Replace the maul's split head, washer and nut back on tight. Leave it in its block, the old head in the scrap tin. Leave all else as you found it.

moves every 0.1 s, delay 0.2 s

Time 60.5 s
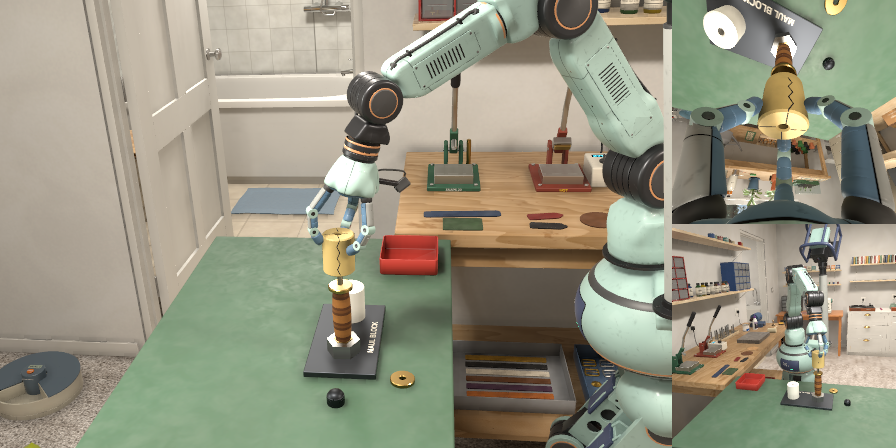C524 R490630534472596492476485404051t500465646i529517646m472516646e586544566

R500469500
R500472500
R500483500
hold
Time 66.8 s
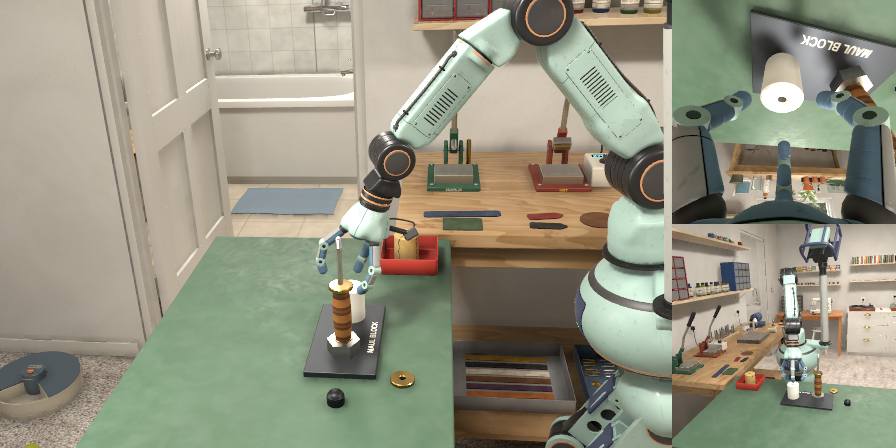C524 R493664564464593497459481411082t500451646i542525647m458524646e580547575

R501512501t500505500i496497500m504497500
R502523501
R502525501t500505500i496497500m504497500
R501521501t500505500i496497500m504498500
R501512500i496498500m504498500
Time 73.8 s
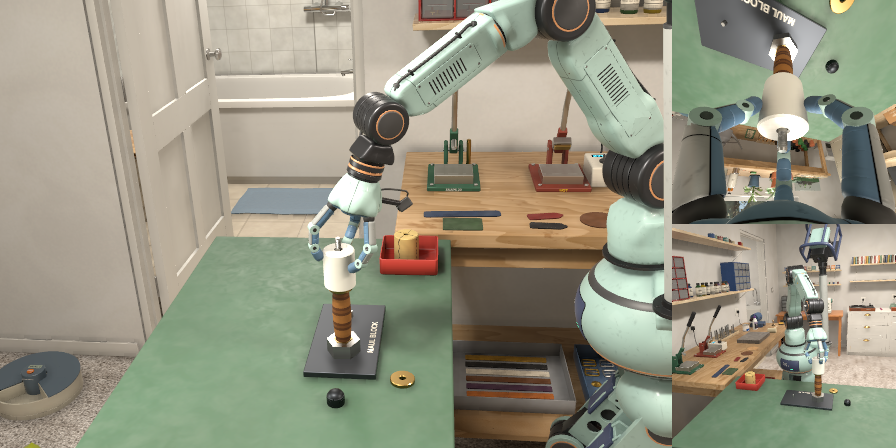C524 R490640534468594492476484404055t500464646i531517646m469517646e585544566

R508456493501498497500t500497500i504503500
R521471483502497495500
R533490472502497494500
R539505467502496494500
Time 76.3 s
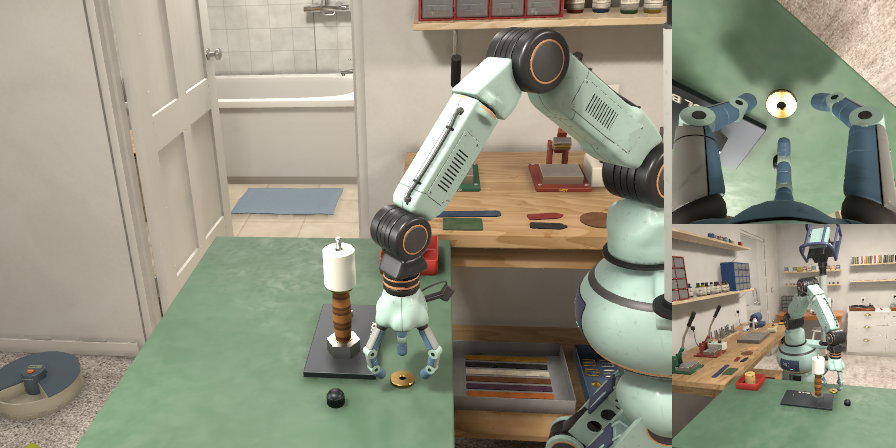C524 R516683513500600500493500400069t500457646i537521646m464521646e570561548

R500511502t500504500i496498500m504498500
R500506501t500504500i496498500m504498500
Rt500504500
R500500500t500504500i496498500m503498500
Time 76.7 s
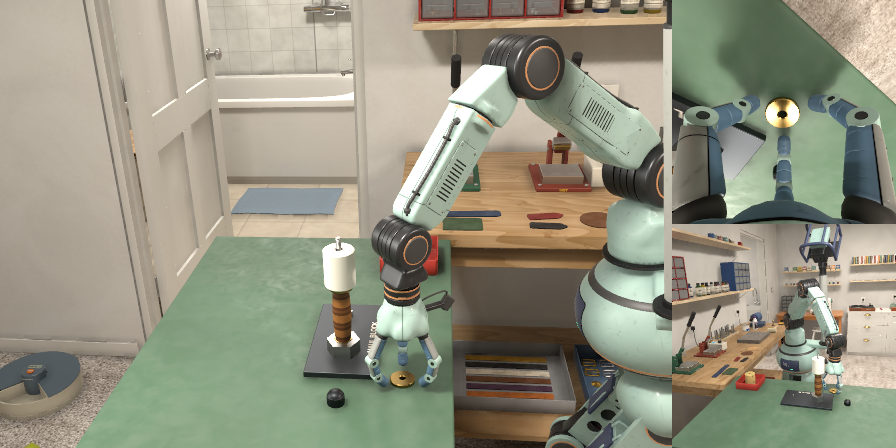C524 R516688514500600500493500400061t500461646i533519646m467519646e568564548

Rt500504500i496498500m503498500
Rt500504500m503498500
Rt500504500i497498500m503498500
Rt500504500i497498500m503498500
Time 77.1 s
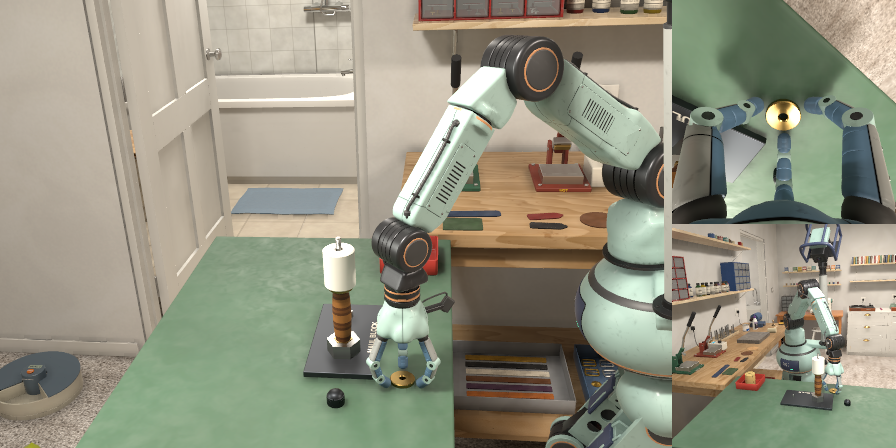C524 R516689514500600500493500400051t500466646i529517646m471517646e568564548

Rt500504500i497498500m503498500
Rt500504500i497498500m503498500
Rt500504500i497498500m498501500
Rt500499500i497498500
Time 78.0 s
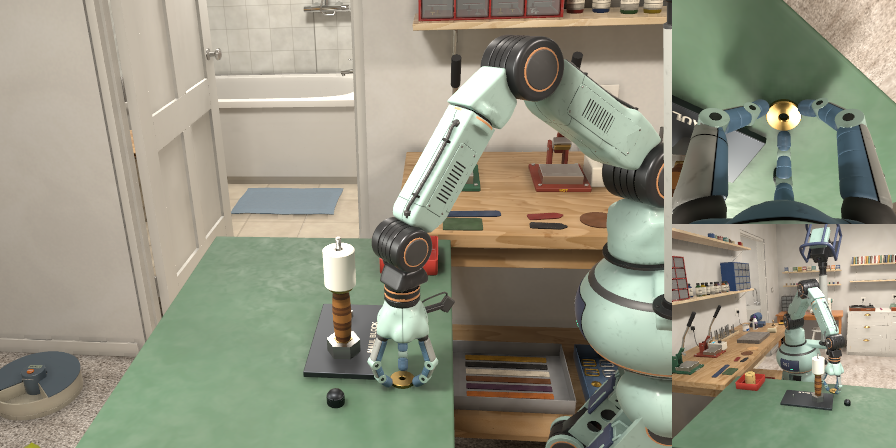C524 R516689514500600500493500400039t500473646i523513646m475515647e568564548

R500488500
R500474500t500502499
R500459500500501500500t500503500i496498499m505498499
R501450500500503500500t500504500i495498499m505498499
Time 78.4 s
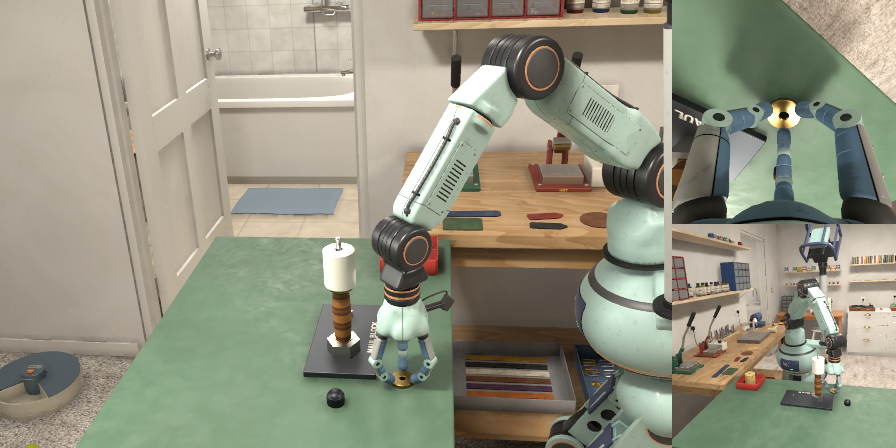C524 R516687514500600500493500400029t500478645i519511645m480511645e569563548

R500456500t500500502i500500502m500500502
R500478500t500501502i500500503m499500503
Rt500501501i500500502m500500502
Rt500504501i497498501m502498501
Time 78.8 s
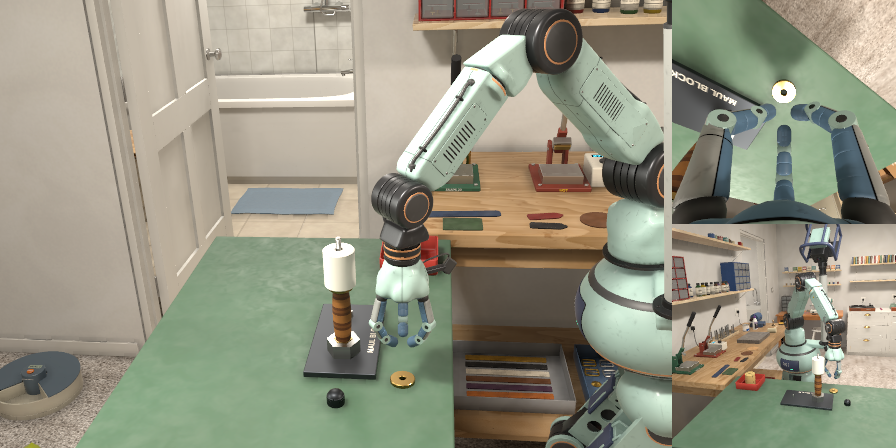C524 R516668514499600500491500400020t500481645i515509644m484509644e576554552

R500500500t500505500i496498500m504498500
Ri496498500m504498500
Rt500505500i495497500m504498500
Rt500505500m504497500
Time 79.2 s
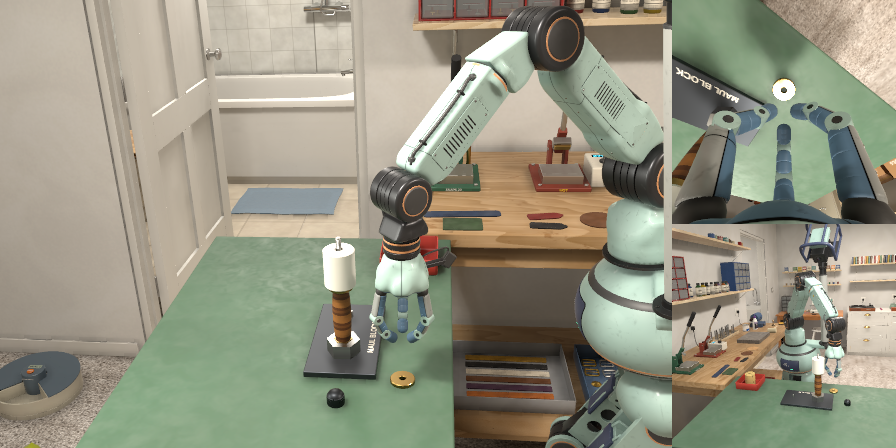C524 R516667514500600500491500400018t500483647i514508647m484509647e576554552

Rt500505500i495497500m504497500
Rt500505500i495497500m504497500
Rt500505500i495497500m505498500
R500504500500501500500t500489500i509505500m492505500
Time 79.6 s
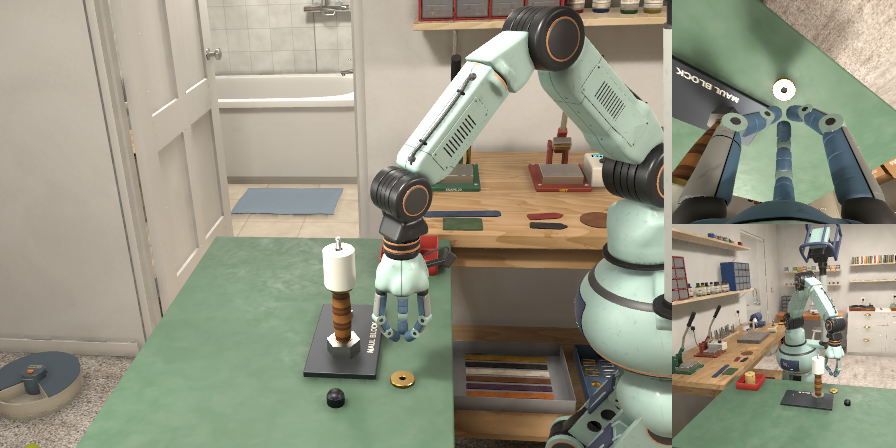C524 R516667514500600500491500400007t500489647i510506647m489506647e576554552

R500514499500504500500t500478500i521512500m481511500
R499524499500508500500t500472500i527515500m475515500
R499531499500510500500t500478500i521512500
R499530499500509500500
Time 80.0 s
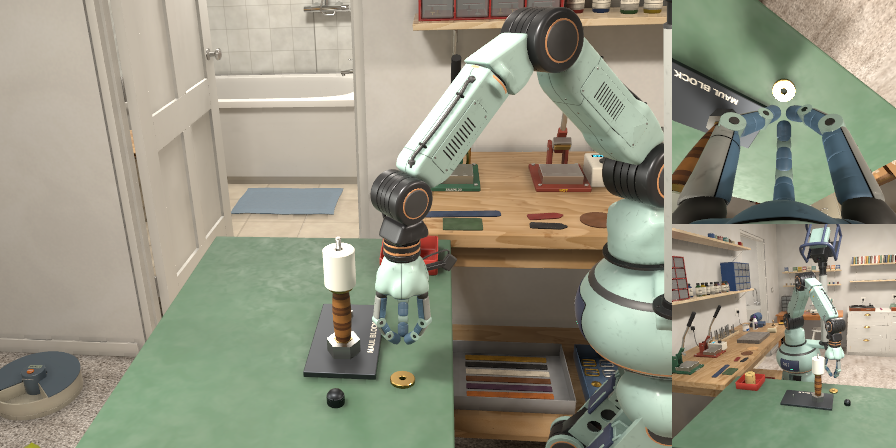C524 R516669514500600500488500401018t500482647i514508647m485508647e575555551

R500523500500506500500
R500513500
R500506500
hold
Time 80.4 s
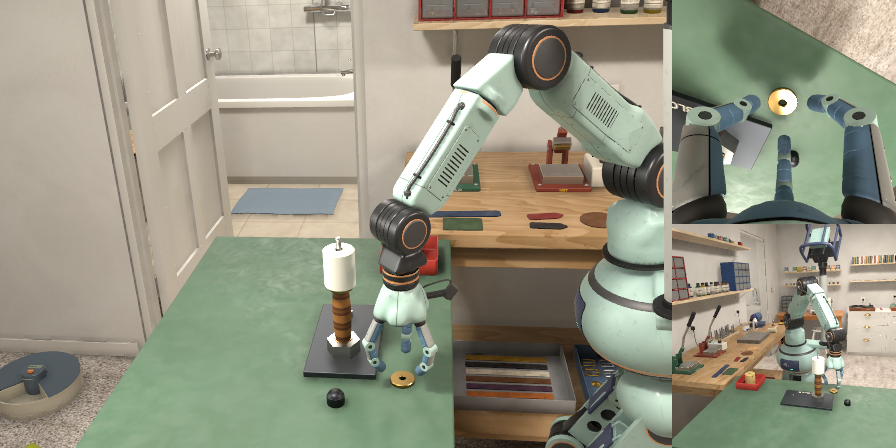C524 R516681514500600500476500403062t500461647i534519647m467520647e570560549

hold
hold
hold
R500507501t500506500i495497500m505497500
R500514501
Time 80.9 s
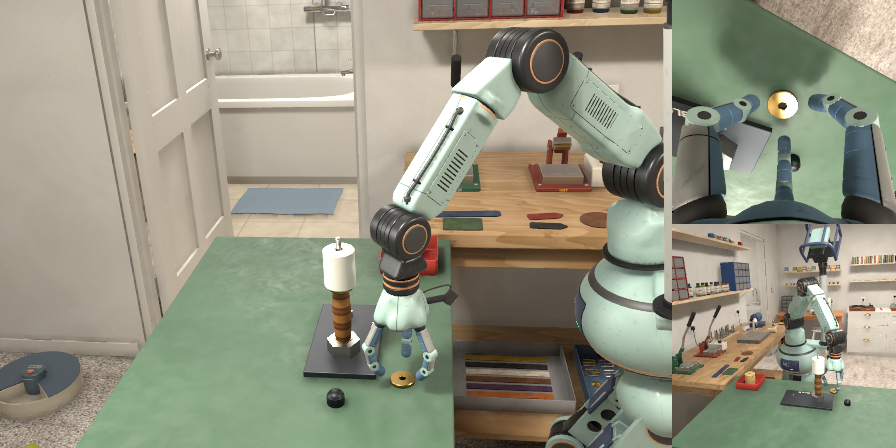C524 R516683514500600500476500403063t500460647i534520647m466520647e570561549

R501515501t500506500i495497500
R500511500t500506500i495497500m505497500
R500507500t500506500i495497500m505497500
Rt500506500i495497500m505497500
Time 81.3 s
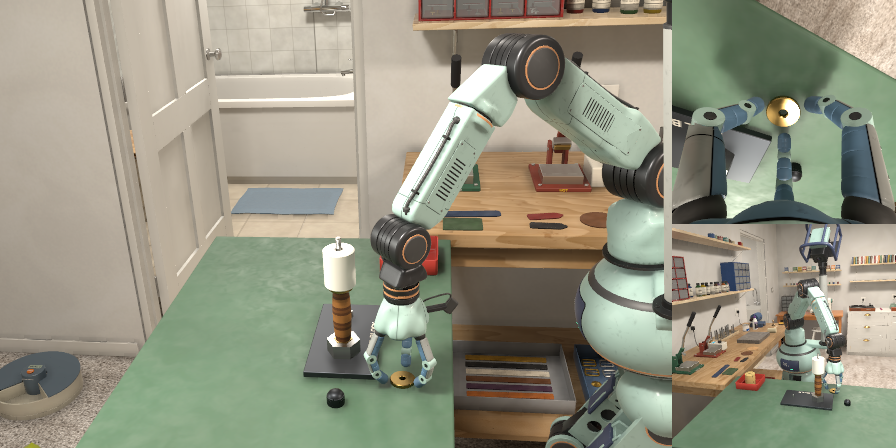C524 R516688514500600500476500403052t500467647i530517647m471517647e568563548

Rt500506500i495497500m505497500
Rt500500499i495497500m505497500
Rt500502499i498499499m501499499
Rt500511496i487492494m513492494
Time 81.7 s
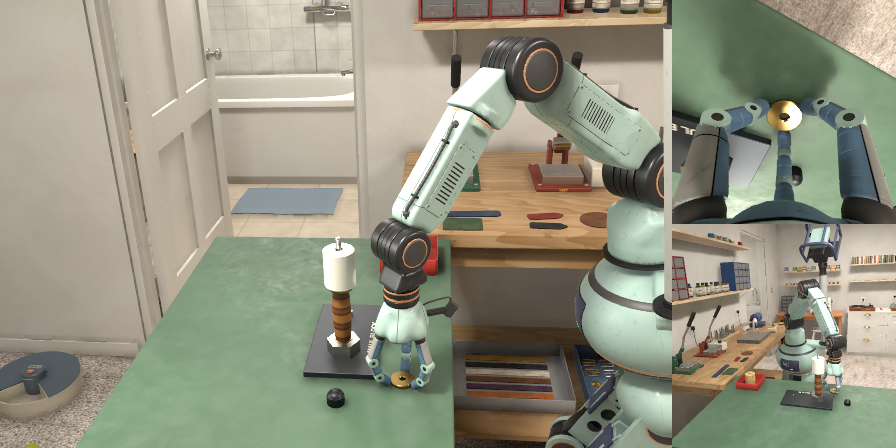C524 R516689514500600500476500403041t500473647i525514647m475515647e567565547

Rt500522491i476486486m524486486
Rt500521491i475486486m525486486
Rt500518492i479488489m522488489
Rt500512494i483490491m518491491
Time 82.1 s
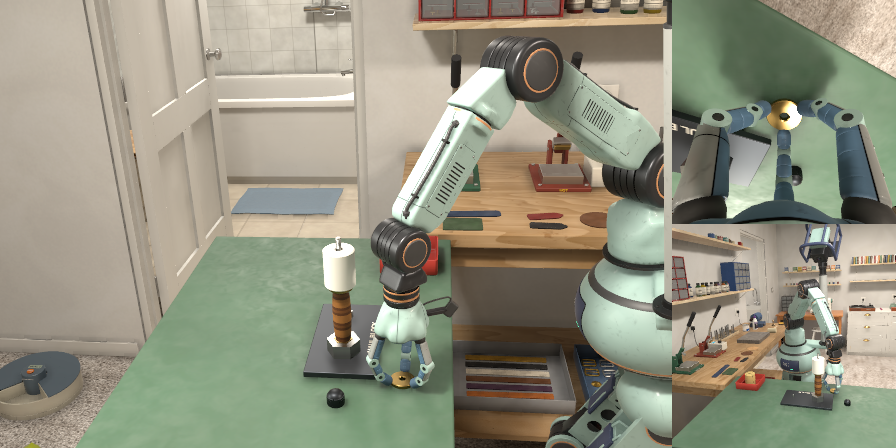C524 R516688514500600500476500403030t500478645i520511645m480511645e567564547

R501502500500500500500t500513494i482489490m520491490
Rt500514494m521490490
Rt500515493i481488489m522489489
Rt500516493i480488488m523489488
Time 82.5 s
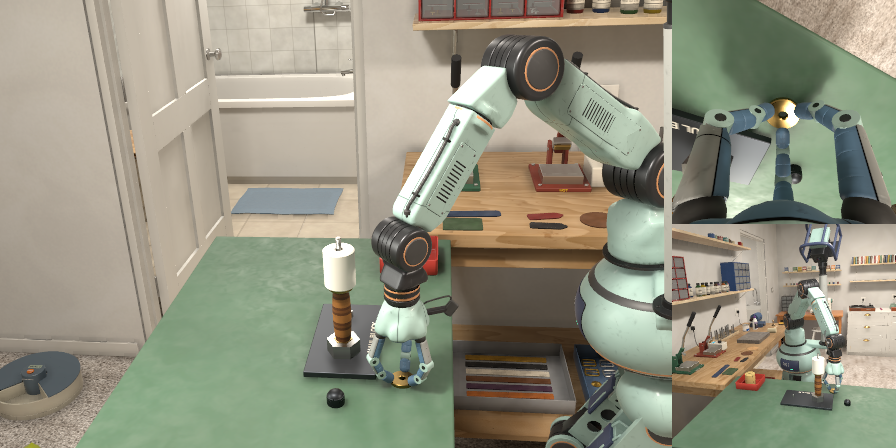C524 R516688514500600500476500403028t500479645i519511645m479510645e568564548

R500500500t500517492i479487487m524488487
R500489501i478486486m525488486
R500475501t500518491i477486486m526487485
R500459500500502500500t500519490i476485485m526487484
R500449500500504500500t500520490i476485484m527486483
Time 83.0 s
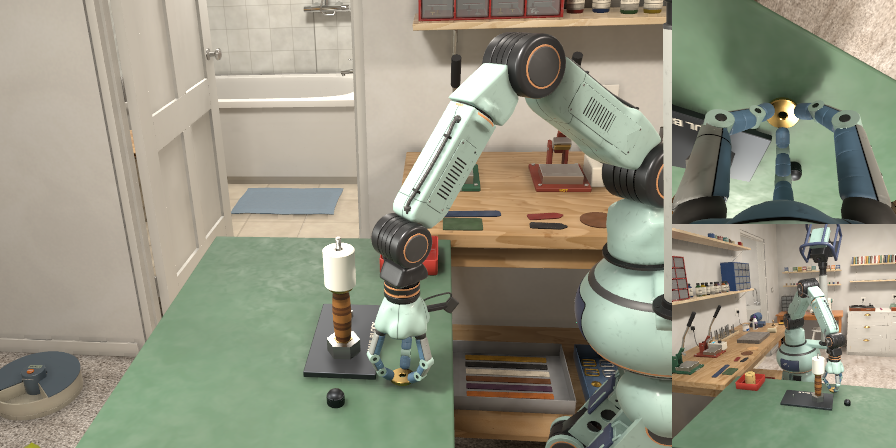C524 R516685514500600500476500403028t500479645i518511645m479510645e569563548

R500445500500506500500t500521489i475484483m528485482
R500446500500506500500
R500445500500507500500
R499445501500507500500
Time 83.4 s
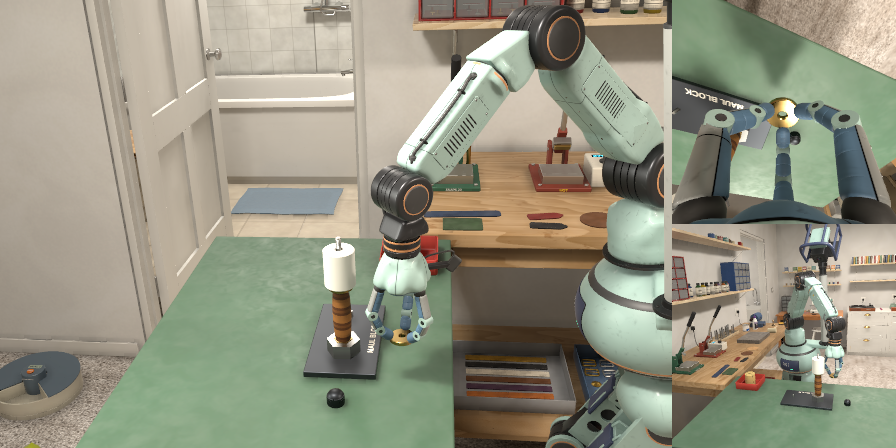C524 R516664514499600500470499405028t500479645i518511645m479510645e577553552

R496446503500507499500
R492446506500507499500
R485450512500506500500
R478455517500506500500
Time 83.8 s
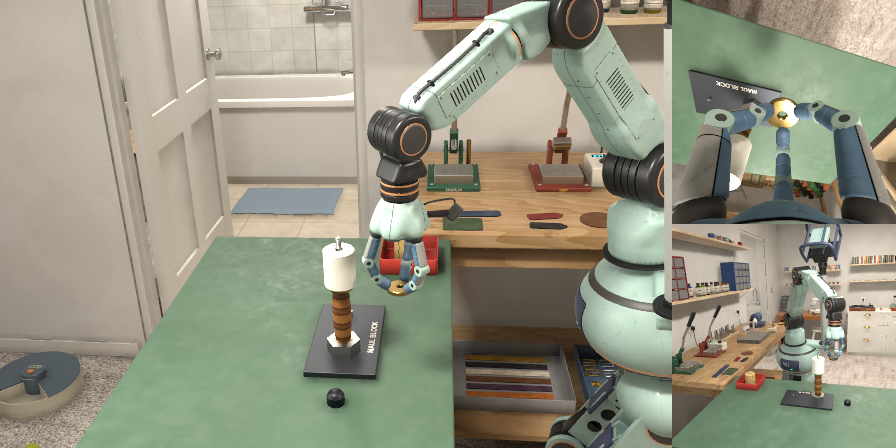C524 R515640515500600499460499408028t500479645i518511645m479510645e584546556

R469467524501507500500
R462478529501507500500
R460491531500506500500
R464500527500505500500
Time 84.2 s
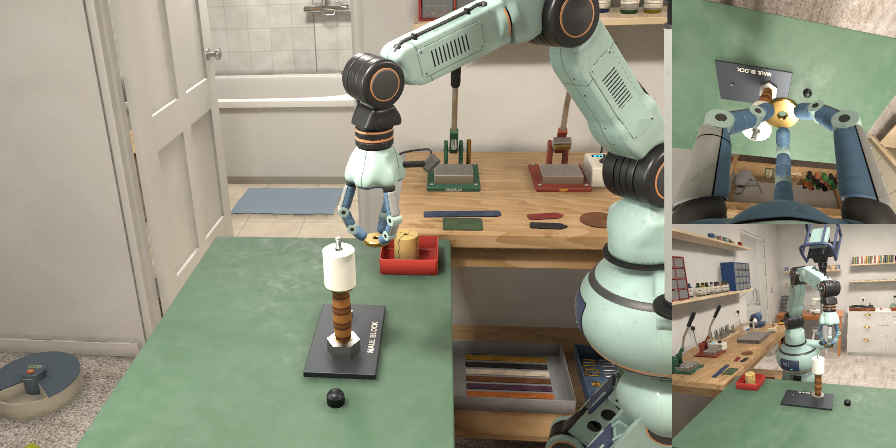C524 R504623524500600500451500413028t500479645i518511645m479510645e584546560

R475506519500504500500
R487509510
R495506504
hold
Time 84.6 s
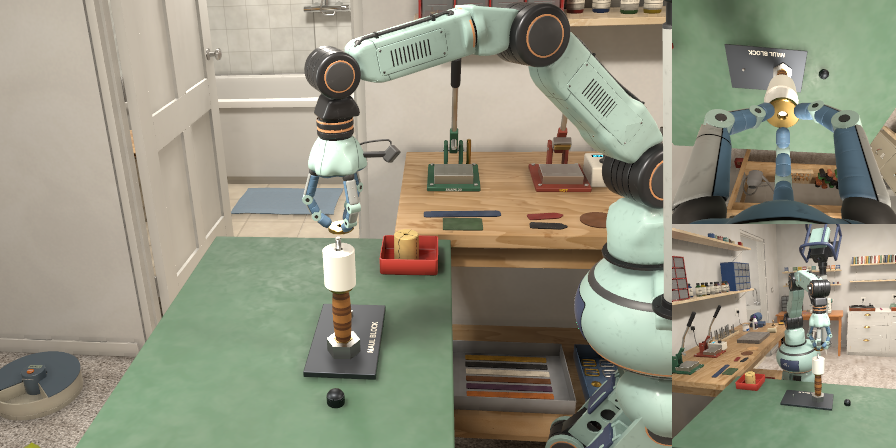C524 R491623534500600499445500416028t500479645i518511645m479510645e574553561

hold
hold
R500500500
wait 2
R500501500
R500503499
R500505499
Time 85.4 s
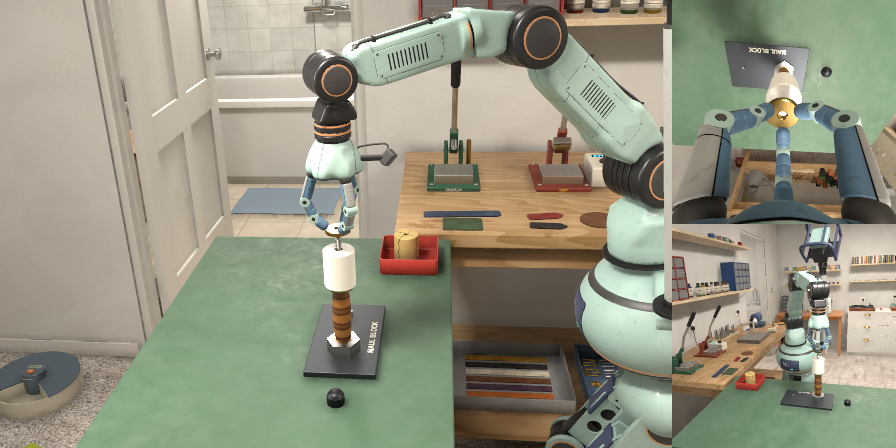C524 R490624534500600500445500416028t500479645i518511645m479510645e573554562

R500505499
R500505500
R500505500
R500504500
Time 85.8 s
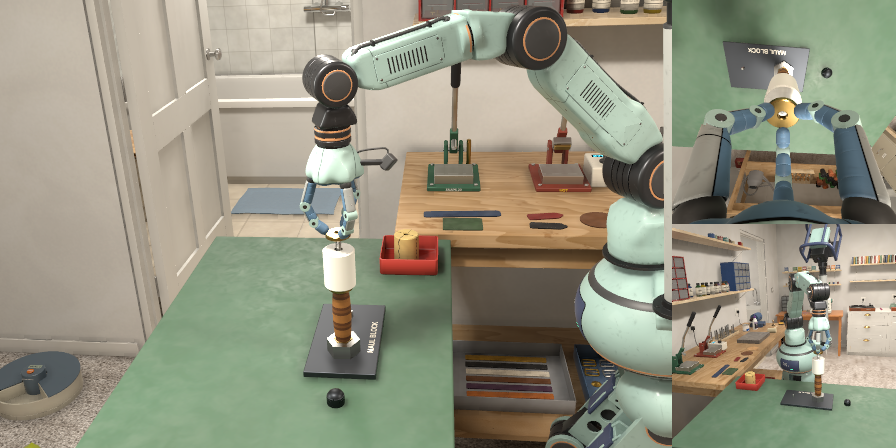C524 R490626534500600500445500416028t500479645i518511645m479510645e572555561

R500504500
R501505500
R501505500
R500505500
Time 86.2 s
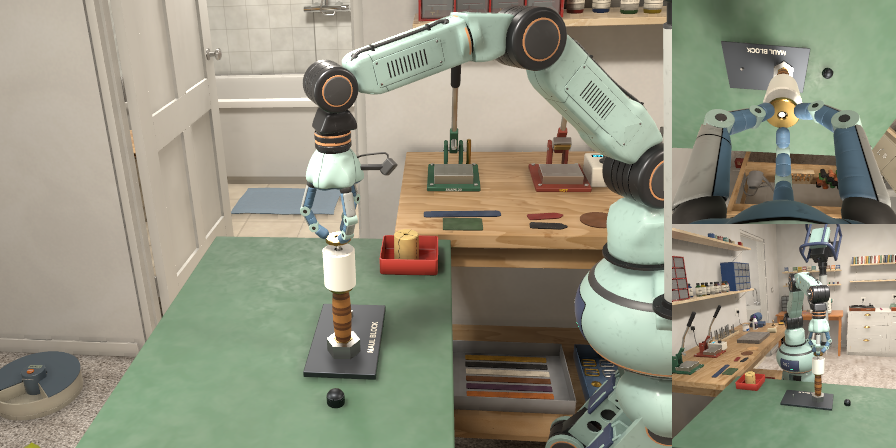C524 R490628534500600500445500416028t500479645i518511645m479510645e572555561

R499505500
R500505500
R500504500
R500503500
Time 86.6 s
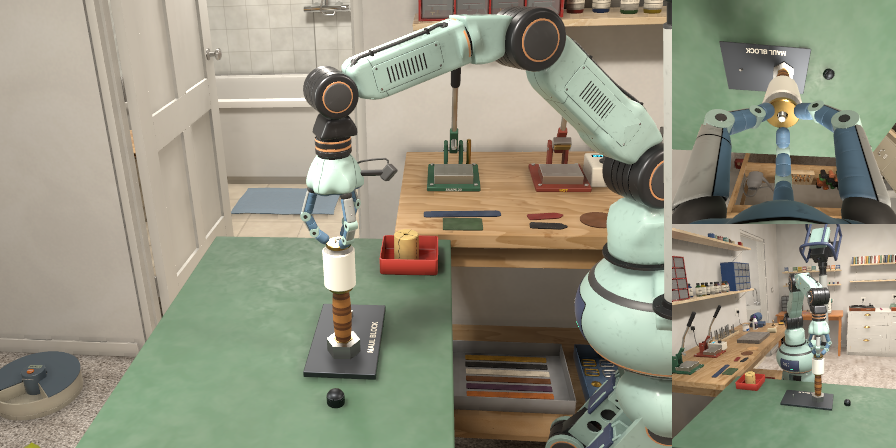C524 R490631534500600500445500416028t500479645i518511645m479510645e572555561

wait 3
Rt500518490i477486485m525487484
Rt500506496i490493494m512494493
R500499500t500491501i506503501m496504500
Rt500486502i513506502m490507502
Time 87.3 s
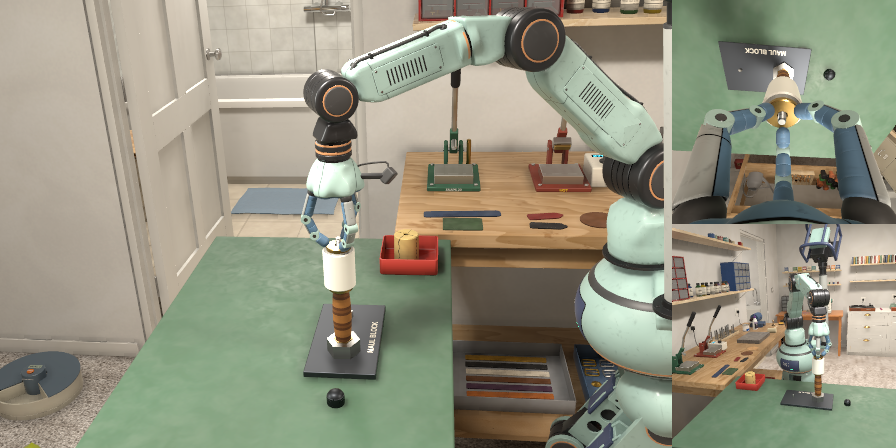C524 R490632534500600500445500416028t500479645i518511645m479510645e572555561

R501498500t500485502i515508502m488509502
R501496499t500491501i510506501m491506501
R500485498t500497500i504502500m497502500
R499475494500499500500
